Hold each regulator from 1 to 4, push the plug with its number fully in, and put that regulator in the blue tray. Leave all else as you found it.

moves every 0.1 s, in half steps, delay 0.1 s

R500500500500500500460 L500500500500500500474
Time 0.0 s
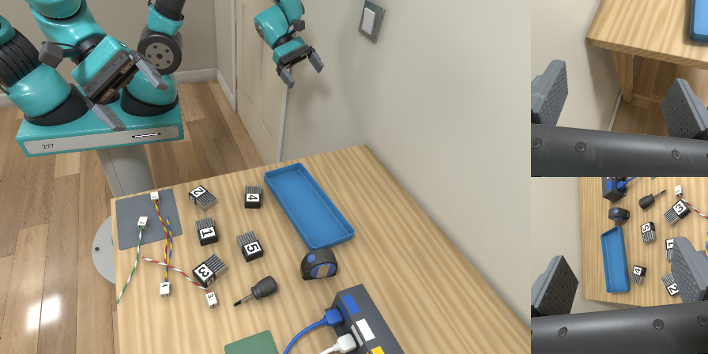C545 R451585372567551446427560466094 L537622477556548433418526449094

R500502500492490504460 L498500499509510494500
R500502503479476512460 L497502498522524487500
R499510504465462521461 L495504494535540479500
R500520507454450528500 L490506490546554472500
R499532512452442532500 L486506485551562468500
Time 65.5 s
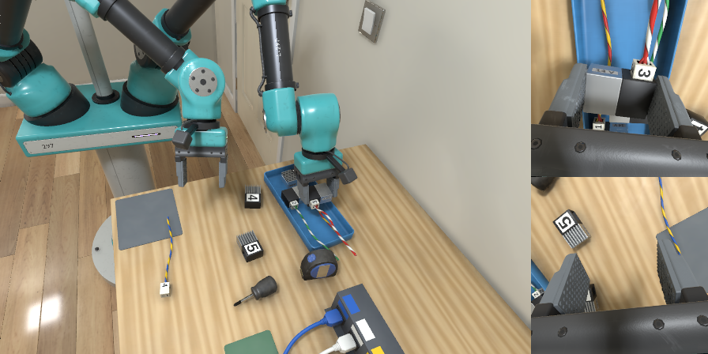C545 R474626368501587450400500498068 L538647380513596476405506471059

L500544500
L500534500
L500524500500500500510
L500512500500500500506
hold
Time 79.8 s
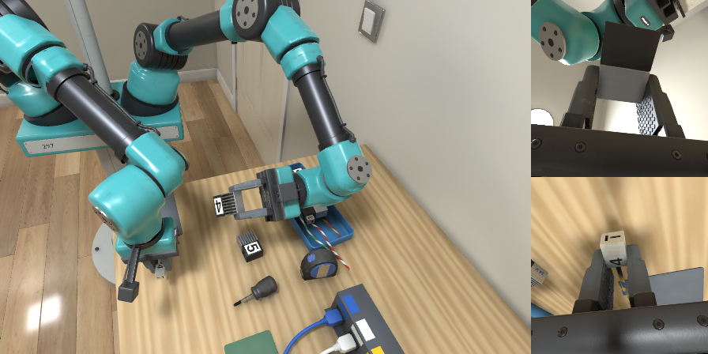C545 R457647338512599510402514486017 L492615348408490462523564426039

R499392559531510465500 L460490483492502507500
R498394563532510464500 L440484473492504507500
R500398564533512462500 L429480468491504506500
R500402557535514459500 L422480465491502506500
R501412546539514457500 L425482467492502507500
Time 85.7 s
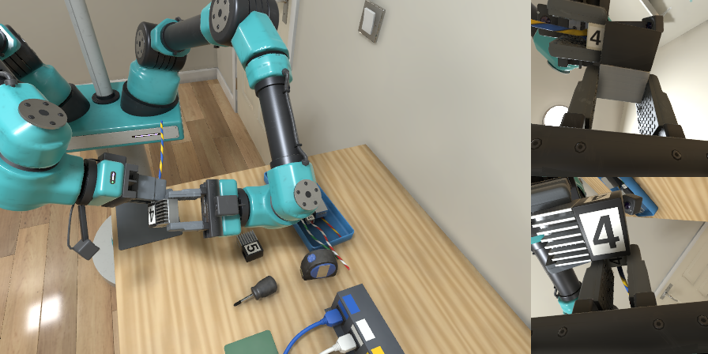C545 R460612349576554535436568535017 L466609336408476468514555418039

hold
hold
R498498499 L500500500501500498500
R490492497 L504502501512496491500
R478482493 L510506503524490481500
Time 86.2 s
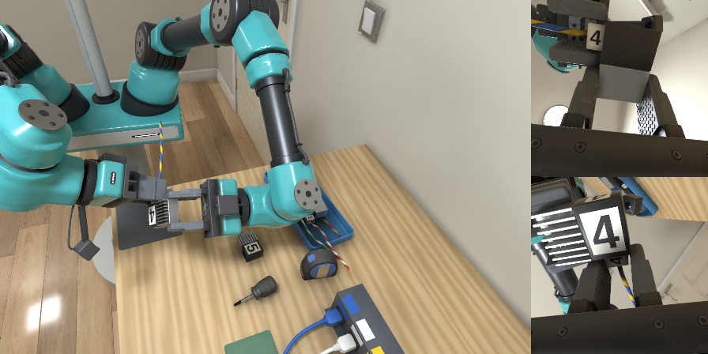C545 R460612349576554535436568535023 L466609336408477467515556418039

R466474492496502505500 L530510507534484471500
R456472492494506511500 L551516512542480464500
R446470500486512522500 L573520522544478460500
R436480505477516535540 L587524527546480462500
R436486513472520541540 L601524532544480463500
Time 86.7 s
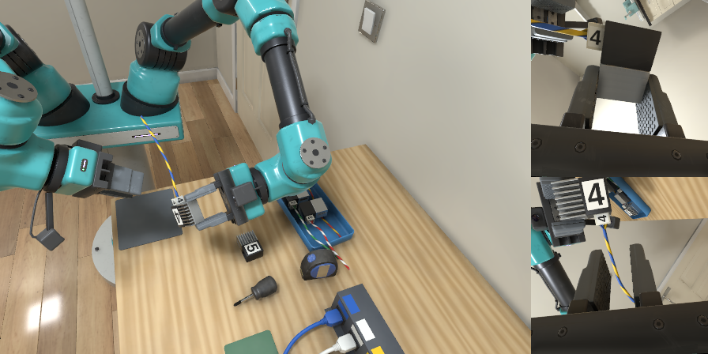C545 R450606348573563528431564534023 L477612339413514452543570443039

R441492513472520539540 L608528532542480464500
R460494510476516532533 L613530536541482465500
R480498503482512524500 L612530537541482465500
R494500501491506513500 L612532537539482467500
R499500502496502505500 L612534537539482467500
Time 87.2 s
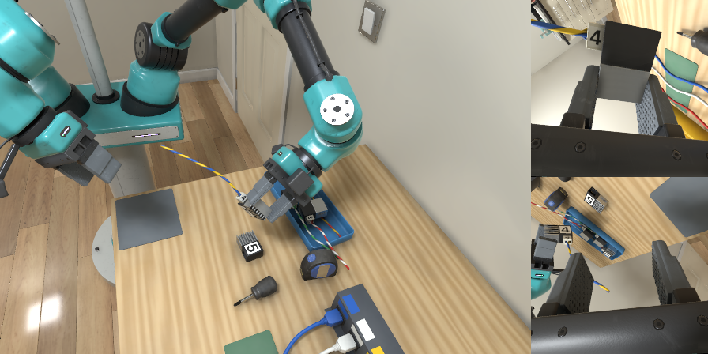C545 R437604350552585502419548533064 L506620349434559453573566481039

L613540539541482465500
L612540540542480464500
L608546540544480463500
L597550537546480462500
L581554532547480460500
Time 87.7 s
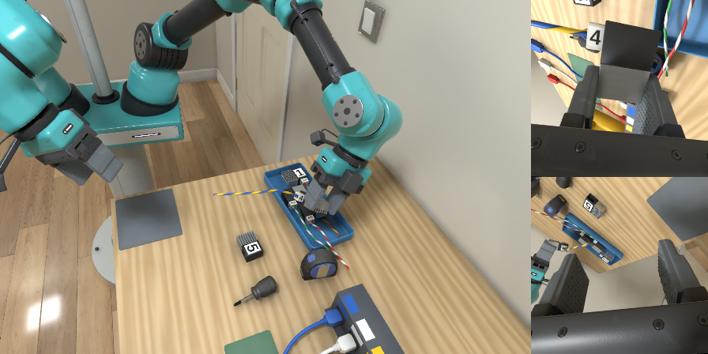C545 R437604350550586500418547533070 L536630360465589472590540517039

L564552525547480460500
L538542516538482468500
L518532509527488477500
L506518505514494488500
hold
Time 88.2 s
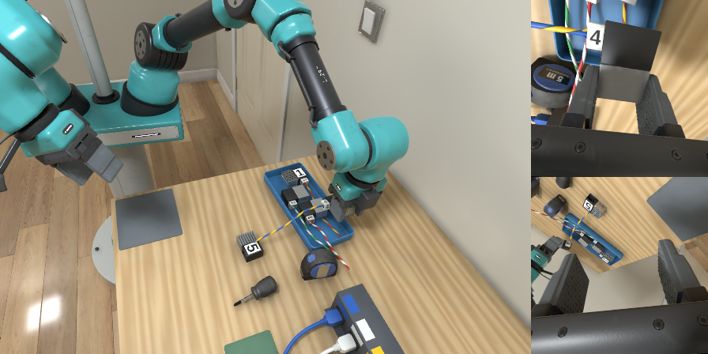C545 R437604350550587500418547533070 L551641366496600503592502540039

hold
hold
hold
L498526499502500501500
L500550497
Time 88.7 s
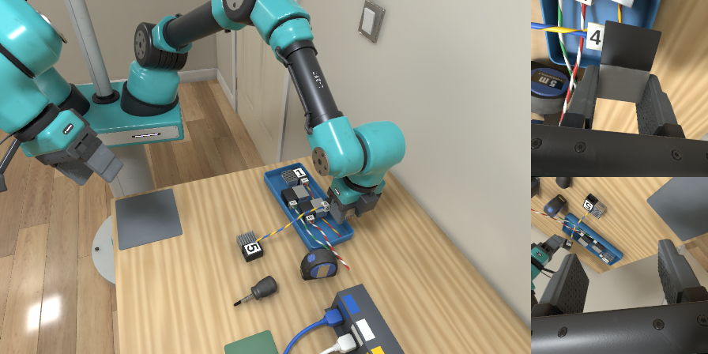C545 R437604350550586500418547533070 L551643366498600505591500541039

L500556497
L501544498
L500534500
L500524500500498500510
L500510500500498500506
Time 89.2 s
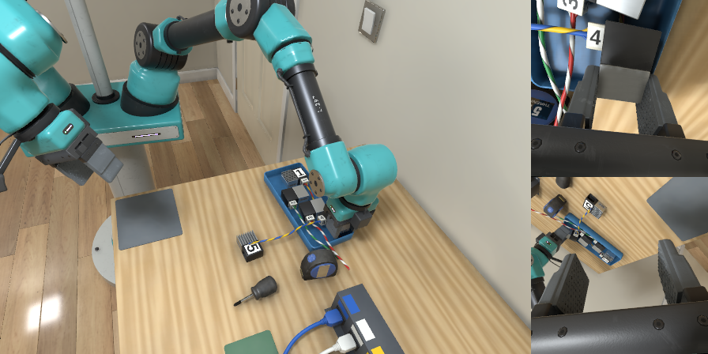C545 R437604350550586500418547533070 L551655365497600506591500541039

L500502500
L500502500
hold
hold
L500486500
L500466500
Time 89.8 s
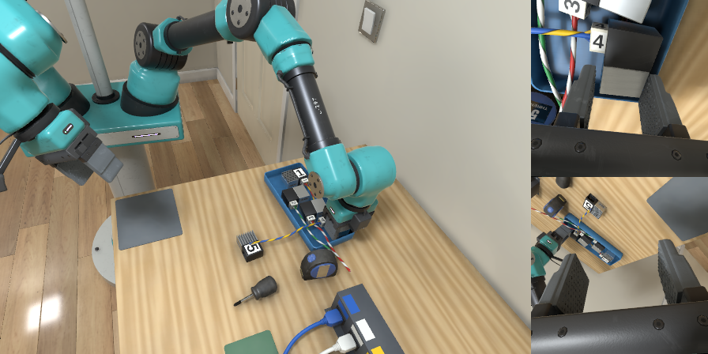C545 R437604350550586500418547533070 L551655365497600506591500542045

L502444501501502496500
L504430508501502488500
L508420533503504480500
L511416563504504471525
L511424583504504468500
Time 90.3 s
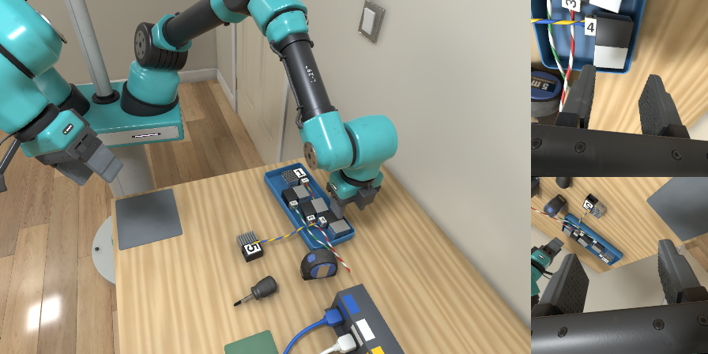C545 R437604350550586500418547533070 L553638370509599507591489540047

L511434593504506468500
L511442603503506465500
L512450598503504465500
L511466576504504468500
L508482546503504472500
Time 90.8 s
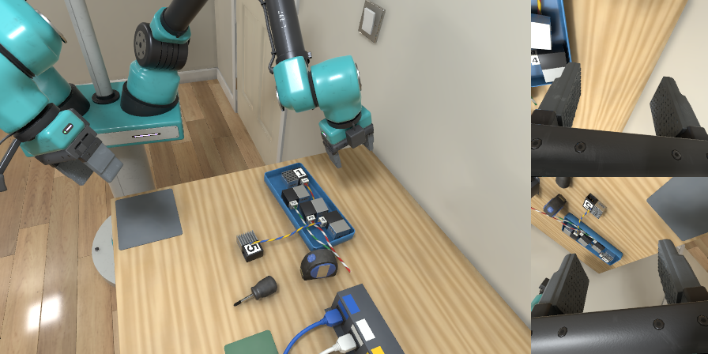C545 R437604350550586500418547533070 L556622395540591509584460535070

L503492520502502484500
L501496506
L500500500501500498500
hold
hold
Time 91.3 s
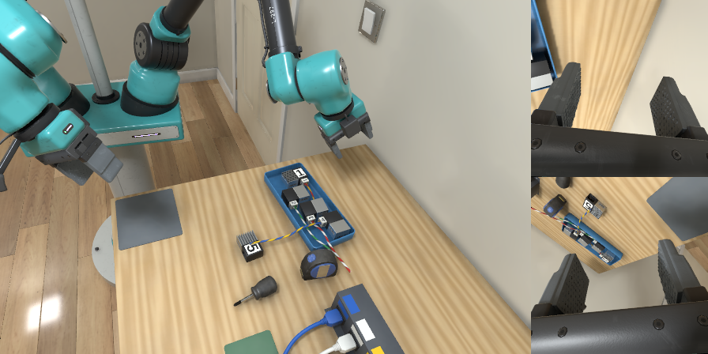C545 R437604350550586500418547533070 L556620399549586509580450533070

hold
hold
hold
hold
hold
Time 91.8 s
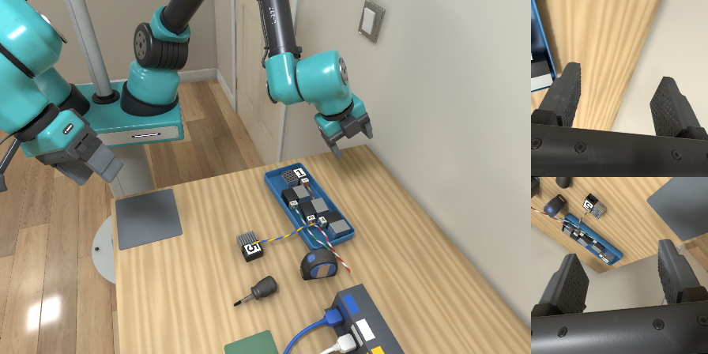C545 R437604350550586500418547533070 L556620399549586510580450533070

hold
hold
hold
hold
hold
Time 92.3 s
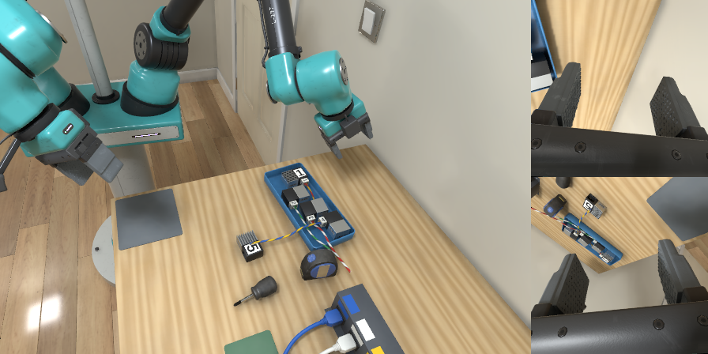C545 R437604350550586500418547533070 L556620399549586510580451533070

done
